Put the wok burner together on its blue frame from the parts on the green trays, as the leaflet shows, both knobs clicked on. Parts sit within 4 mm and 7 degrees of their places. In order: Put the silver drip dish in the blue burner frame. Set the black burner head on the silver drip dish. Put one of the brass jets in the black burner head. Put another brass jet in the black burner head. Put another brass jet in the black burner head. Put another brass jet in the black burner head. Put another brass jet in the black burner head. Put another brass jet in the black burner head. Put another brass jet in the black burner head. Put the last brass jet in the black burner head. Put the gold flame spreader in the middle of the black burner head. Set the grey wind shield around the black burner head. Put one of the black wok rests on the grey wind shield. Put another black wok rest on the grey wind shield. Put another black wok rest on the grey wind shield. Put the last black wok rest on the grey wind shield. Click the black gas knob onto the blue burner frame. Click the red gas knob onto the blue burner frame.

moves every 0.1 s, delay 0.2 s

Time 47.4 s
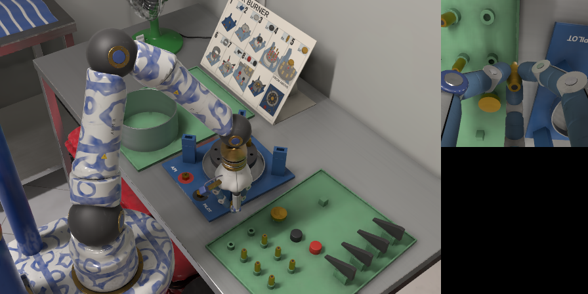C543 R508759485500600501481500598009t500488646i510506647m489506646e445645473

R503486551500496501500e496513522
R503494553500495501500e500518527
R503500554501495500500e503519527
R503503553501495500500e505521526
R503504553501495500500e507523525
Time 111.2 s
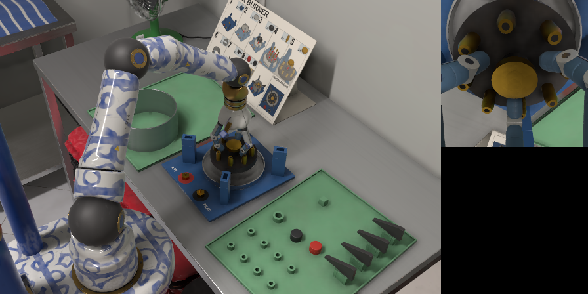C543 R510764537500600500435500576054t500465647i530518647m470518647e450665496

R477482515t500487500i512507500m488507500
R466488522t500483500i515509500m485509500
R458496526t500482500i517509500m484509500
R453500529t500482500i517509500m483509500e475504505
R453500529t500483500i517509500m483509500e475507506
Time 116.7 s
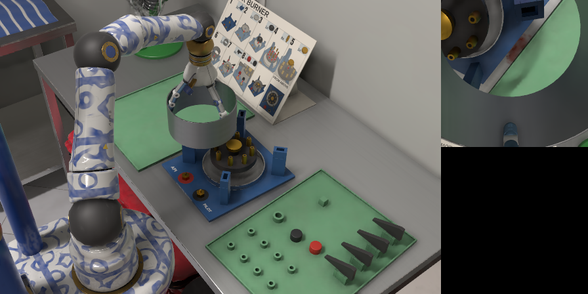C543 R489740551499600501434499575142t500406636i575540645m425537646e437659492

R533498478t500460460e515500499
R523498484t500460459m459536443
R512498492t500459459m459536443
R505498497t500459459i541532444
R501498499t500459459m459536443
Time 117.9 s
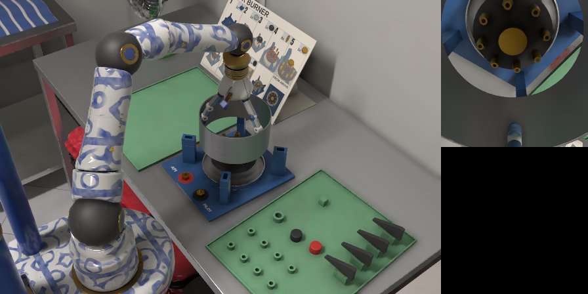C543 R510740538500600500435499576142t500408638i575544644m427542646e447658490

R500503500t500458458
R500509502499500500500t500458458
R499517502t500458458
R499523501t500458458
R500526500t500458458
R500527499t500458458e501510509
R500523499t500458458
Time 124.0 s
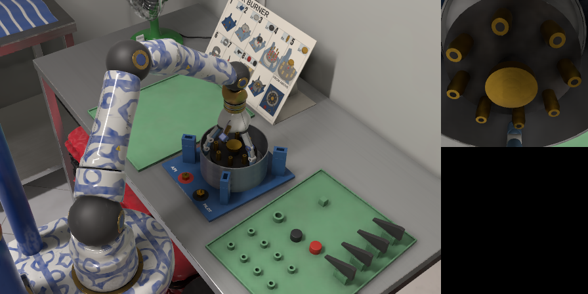C543 R510768538500600499434501575142t500419647i570540647m430540647e450668498

R501496500
R501498503
R500500504
R500500504
Re498504503
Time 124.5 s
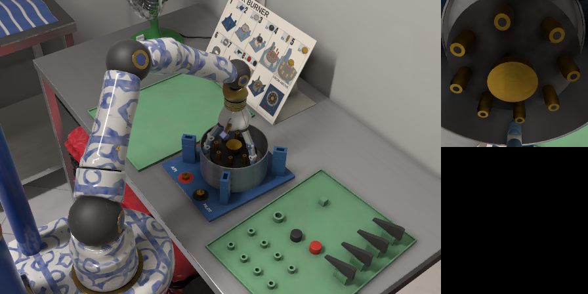C543 R510767539500600499434501575142t500419647i570540647m430540647e450667498

hold
Rm498502499
Rm498502498
hold
R500500496
R499500492m497503498
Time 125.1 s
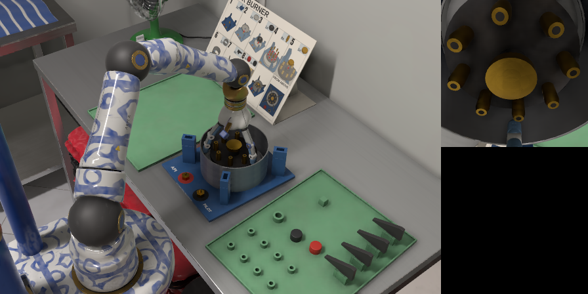C543 R510767539500600499435501576142t500419647i570540647m432539647e450668499

Rm499501500
hold
Rm501499501
hold
hold
R501499501
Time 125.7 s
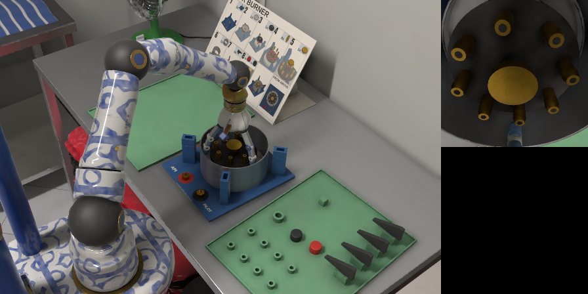C543 R510767538500600499434501575142t500419647i570540647m430541646e450667498

R501499503
R501500504
R501500504
hold
hold
R500500501
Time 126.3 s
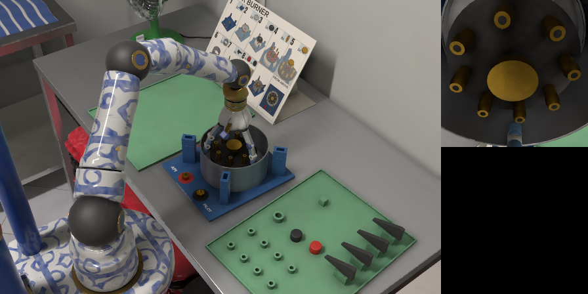C543 R510767539500600499434501576142t500419647i570540647m431540647e450668498

hold
R500499500
R499499496
R499500492m498501499
Rm499500500
R500500498
hold
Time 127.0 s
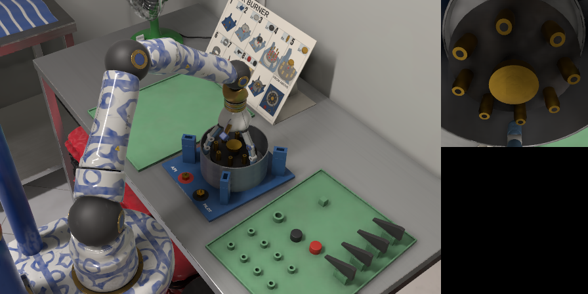C543 R510767537500600500434501575142t500419647i570540647m430540646e450667497

hold
R500492499
R500483500
R500474500
R501469499t500503500i498499500m502499500
R504472495t500508500i493496500m507496500e496491493
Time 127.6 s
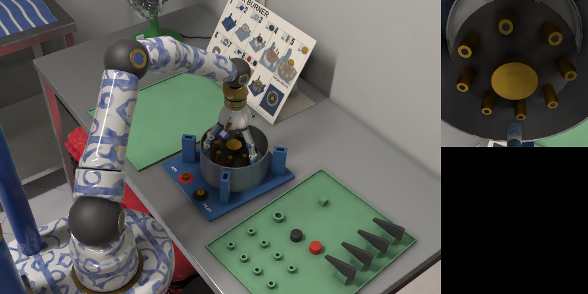C543 R510762537500600500434501575142t500419647i570540647m430540647e449664495

R508480488499502500500t500512500i490495500m510495500e499493495
R516490478498504499500t500510500i491495500m510495500e504493493
R524496467498506498500t500508499i491495499m509495499e508494492
R528499460498507498500t500505500i491495500m509495500e510495492
R528499458498507498500t500505500i491495500m509494500e511495492
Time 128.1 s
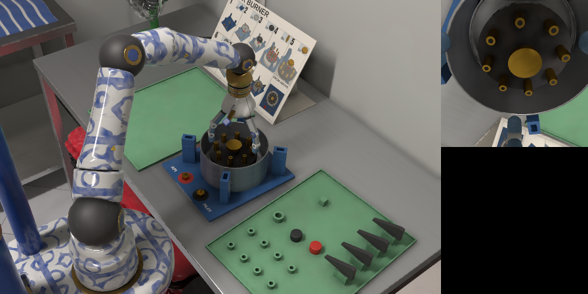C543 R515752530502600498437502578122t500432647i560535647m441535647e450660491

R530499457498507498500t500506500i490494500m510494500e513496493
R530500458498507498500t500507500i490494500m510494500e514498494
R530501458498507498500t500508500i490494500m510494500e515500494
R529501457497507498500t500508500i490494500m510494500
R529503457497508497500t500508500i490494500m510494500
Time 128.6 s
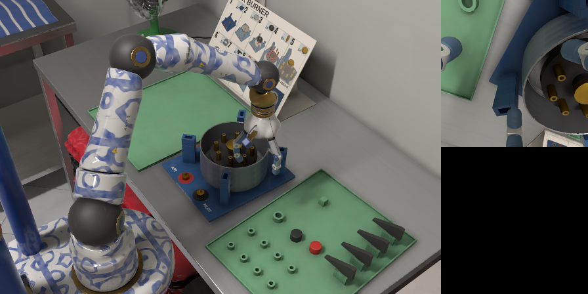C543 R531751507504600495448507585094t500441647i546526647m455526647e458658487

R530505458498508497500t500508500i490494500m511494500
R530507458499507497500t500508500i489494500m511494500e520505496
R530507458499507497500t500511500i489494500m511494500e521507497
R529507458498507497500t500512500i490494500m510495500
R529507458498507497500t500512500i495497500m505497500
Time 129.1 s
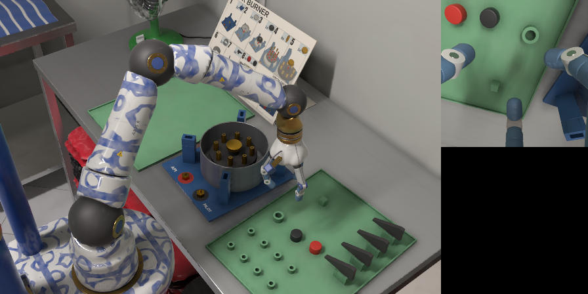C543 R545754487507599491460511591066t500452647i533519647m468519647e466659484

R529507458498507497500t500512500i496498500m504498500
R529507458498507497500t500504499i497499499m502498499e525512492
R529507458499507496500t500507498i489493496m511494496e525513491
R529508458499507496500t500503500i499499500m500499500e526513489
R526509462499507497500t500504501e525513489
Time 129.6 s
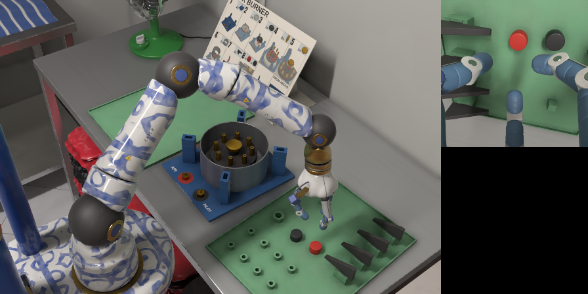C543 R562758462510599487474516595040t500468646i523513647m477513647e482666479

R522510469499506498500t500503501m495503502
R514511480499503498500
R507511489499501498500
R502506496
hold
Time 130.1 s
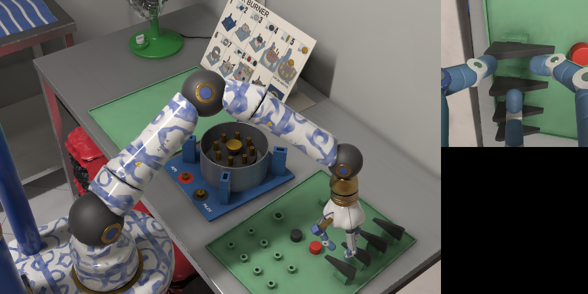C543 R573763445513598484483518597036t500474647i522512647m478513647e492672474

R500500500
hold
R500501500
R500507499
R501515497
R502523496
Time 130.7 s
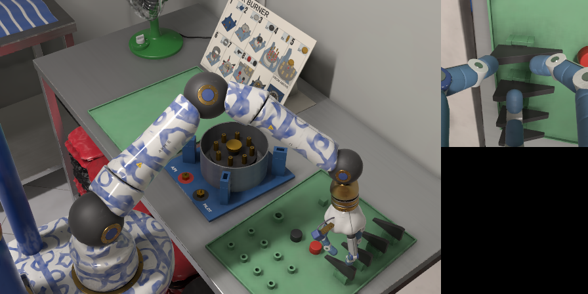C543 R573765445514598484484518597036t500474647i522513647m477513647e493672474

R502526496t500503500i497498500m503498500
R501522496t500505500i495497500m505497500
R501516497t500505500e507510500
R501509498501500500500t500505500i495497500m505497500e503507501
Rt500505500i495497500m505497500e501503500
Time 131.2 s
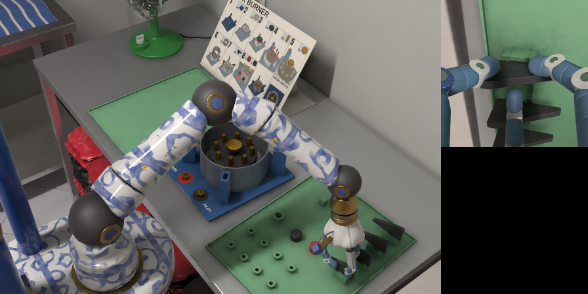C543 R574776443513598484484518597029t500477647i519511647m480511647e497678474

Rt500505500i495497500m505497500
Rt500505500i495497500m505497500
Rt500505500i494497500m505497500
Rt500501500i494497500m501499500
Rt500499500i493497499
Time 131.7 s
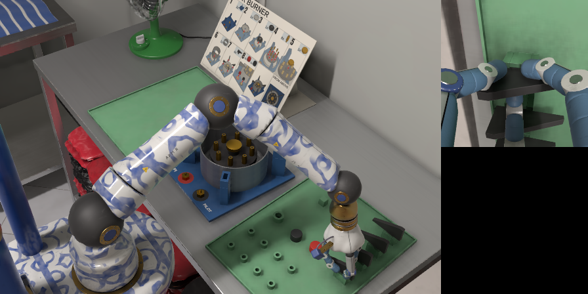C543 R574778443513598484484518597016t500483647i514507647m486508647e498679474

Ri492497499
Rt500502499i495499498m504498498
Rt500508497i489495494m511494495
Rt500513494i483492488m518490490
Rt500515492i479490485m522488486
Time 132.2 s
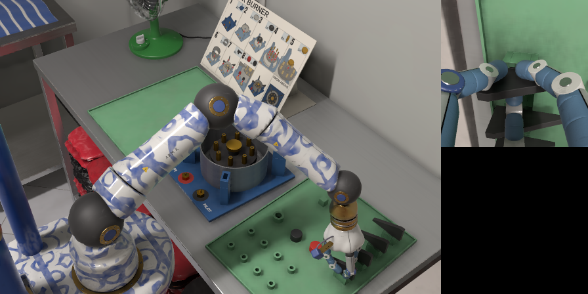C543 R574778443513598484484518597013t500484647i510504649m486508648e498679474

Rt500508496i487498493m517490490
Ri489500495
Rt500509496i487499494m518488489
Rt500508496i489501495m517489490
R500499501
R500495500
R500490500i488502495
R500484500t500509496i486501494m519487488
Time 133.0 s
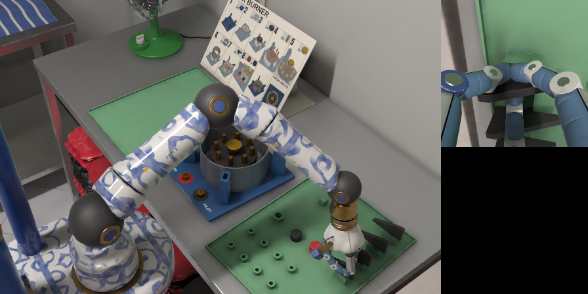C543 R575778443513598484484518597006t500489645i507500645m487508647e498678474

R500481500t500510495i485500493m520486486
R500480499t500507497i488502495m517487489
R500481500t500507496i487502494
R500488500t500509495i485501493m519486487
Rt500510494i483500492m521484485
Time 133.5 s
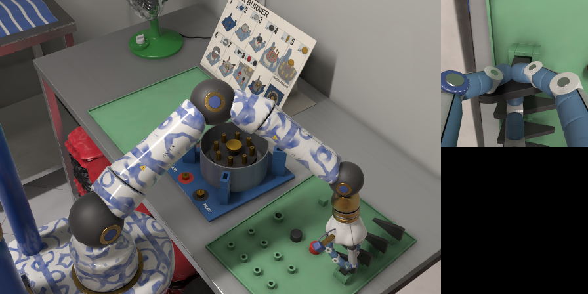C543 R575769442513598484484518597006t500489645i506500645m487508647e495674473

Rt500511494i483500491
Ri483501491
R499498500
R499491501
R498483504500499500500
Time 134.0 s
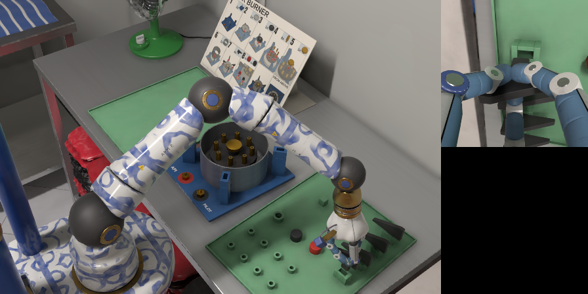C543 R575767442513598484484518597005t500490645i506500645m487508647e495673473

R494478514502497500500t499510494i483502492m522484484
R490477526503494500500e483484505
R485482539505491500500e479484508
R482488548506489500500i483493488m521488486
R481491550506488501500
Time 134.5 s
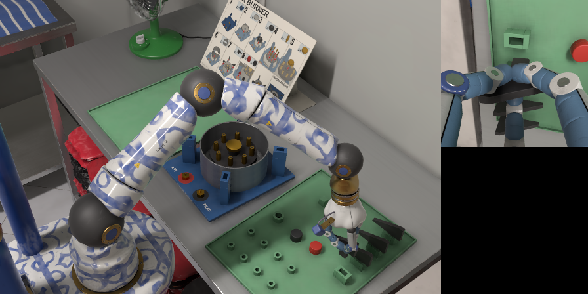C543 R572759448514598487479516597005t500490645i506501645m487508647e490668473

R480492551507488501500
R480492551507489501500e481489504
R480492551507489501500t500511494i482495489m520487487e483491505
R481492551507488501500e485492504
R481492551507488500500i482496489
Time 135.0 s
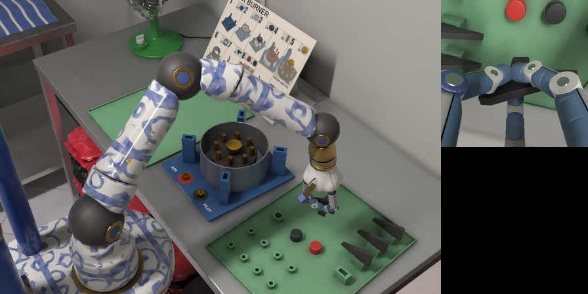C543 R561754478515599503458504591005t500490645i506499645m488508647e477660477

R481491550507488500500
R480492550507488501500m520486487
R481492551507488501500
R481493550507489500500e492500506
R482493546507490500500e492502507
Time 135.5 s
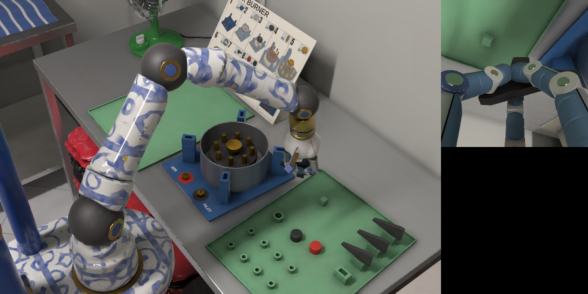C543 R552750503512598516441494580005t500490645i506499645m488508647e471657478

R484496540506491500500
R489499529504493500500i482497489
R493502517503495500500
R497502507
hold
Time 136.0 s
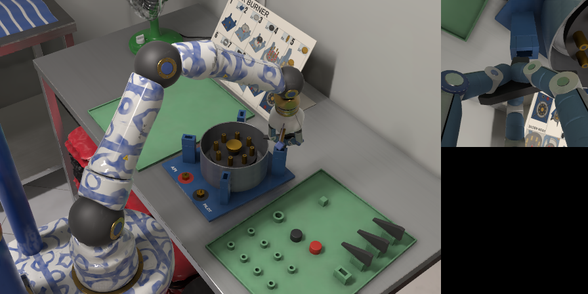C543 R544748526509596527428487568005t500490645i506499645m487508647e468658481

R500499500m519485487
hold
Ri481497489
R500501499501503499500
R499504498502505499500
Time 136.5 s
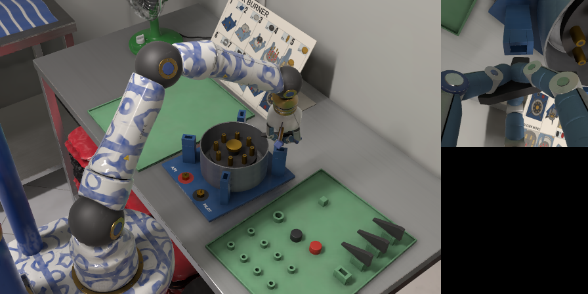C543 R543749528508595529426486566005t500490645i506499645m487508647e469658481

R498505498502506499500i481498489
R499504498501506499500
R500505499501504499500
R500506499
R501504498
